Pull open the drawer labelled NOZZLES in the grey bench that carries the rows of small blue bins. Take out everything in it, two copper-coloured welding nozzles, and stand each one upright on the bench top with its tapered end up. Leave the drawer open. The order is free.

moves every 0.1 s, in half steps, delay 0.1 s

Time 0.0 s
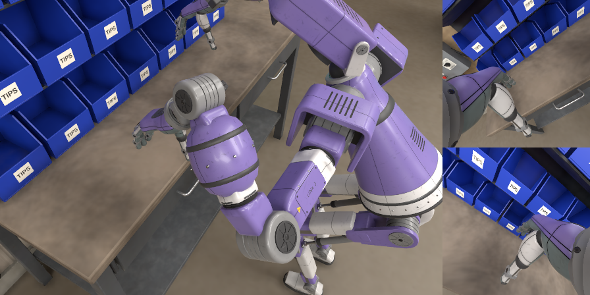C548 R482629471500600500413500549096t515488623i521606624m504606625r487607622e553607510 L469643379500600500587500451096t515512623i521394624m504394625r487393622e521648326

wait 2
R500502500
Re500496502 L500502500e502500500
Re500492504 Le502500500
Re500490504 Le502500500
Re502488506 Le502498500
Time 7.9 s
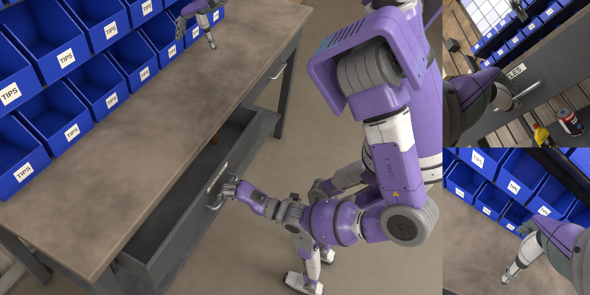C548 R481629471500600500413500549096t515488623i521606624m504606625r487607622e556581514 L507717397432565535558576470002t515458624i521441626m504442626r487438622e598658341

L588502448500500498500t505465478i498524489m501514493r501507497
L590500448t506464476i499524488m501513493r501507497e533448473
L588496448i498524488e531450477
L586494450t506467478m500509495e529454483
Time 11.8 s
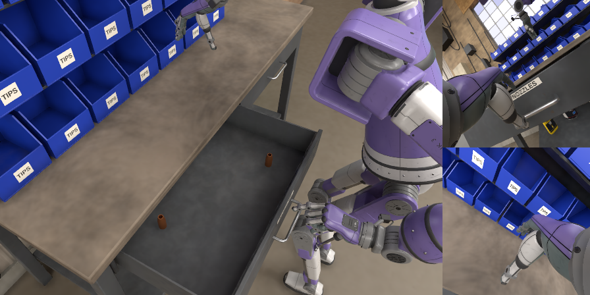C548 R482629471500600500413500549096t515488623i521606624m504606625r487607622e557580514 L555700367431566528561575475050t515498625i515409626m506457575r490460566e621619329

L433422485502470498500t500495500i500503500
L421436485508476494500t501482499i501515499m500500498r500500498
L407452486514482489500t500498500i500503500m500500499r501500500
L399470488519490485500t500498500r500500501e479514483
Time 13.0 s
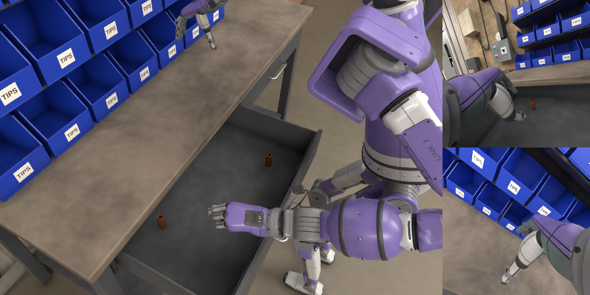C548 R482629471500600500413500549096t515488623i521606624m504606625r487607622e557580514 L495686360454577545588545512031t515485625i515422626m506457574r490460566e601634323

L420540499525494473500
L424546501523490473500
L430550503521490473500
L434550505519490473500
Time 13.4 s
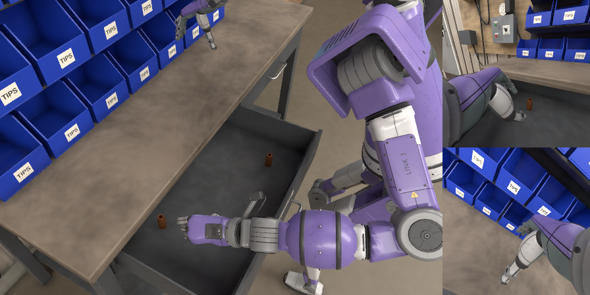C548 R482629471500600500413500549096t515488623i521606624m504606625r487607622e557580514 L480694361466575557594526522031t515485625i515422626m506457574r490460566e590646327

L430550509519490475500
L432544513515490479500
L445530518508494488500
L461518518
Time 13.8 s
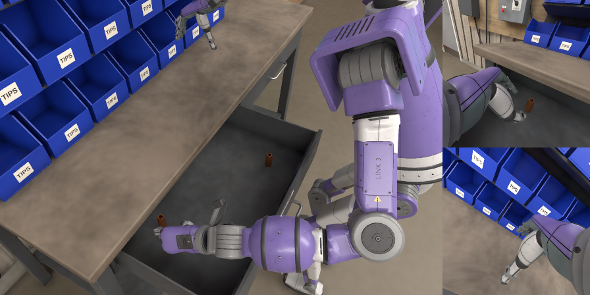C548 R482629471500600500413500549096t515488623i521606624m504606625r487607622e557580514 L465705363475571566595505531031t515485625i515422626m506457574r490460566e572654330

L480508509
hold
hold
L499514514t500497500i500502500
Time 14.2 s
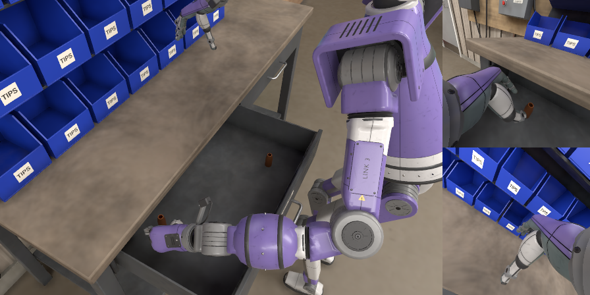C548 R482629471500600500413500549096t515488623i521606624m504606625r487607622e557580514 L460707366476571566595502531031t515485625i515422626m506457574r490460566e566655332

L495530530t500495500i500505500
L491536534
L491534532t500496499i500504499
L491530530t500498500i500502500
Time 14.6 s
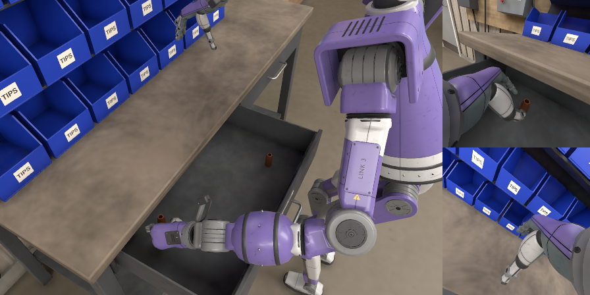C548 R482629471500600500413500549096t515488623i521606624m504606625r487607622e557580514 L459712371476571566595503531025t515481625i515425626m506457574r490460566e564659336

L493526524t500494500i500507500
L495518514t500490500i500511500
Lt500492500i500509500
L500502502t500494499i500506499m500500499r500500499
